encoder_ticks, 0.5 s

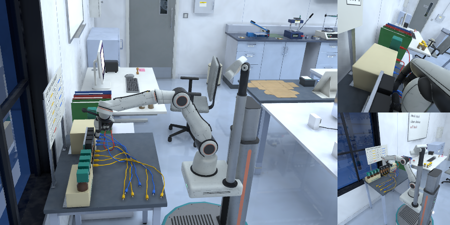R joints -3 24 78 -67 89 89, 719 -111 150, 26 -3 -97, -12 -99 0, 0, tips 18 55 153, 26 80 157, 9 64 89, -14 62 79, -32 60 72. Torso joints 347. Base. Camera 560 1735 1109, -14 -91 -40, -99 13 4
2014,2323,2934,1289,3065,3056,0,18,55,153,26,80,157,9,64,89,-14,62,79,-32,60,72,347,0,0,2048

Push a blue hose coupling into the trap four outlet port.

2013,2311,2940,1286,3072,3047,1,18,51,153,26,83,157,9,64,89,-14,62,79,-31,59,72,347,1,0,2048
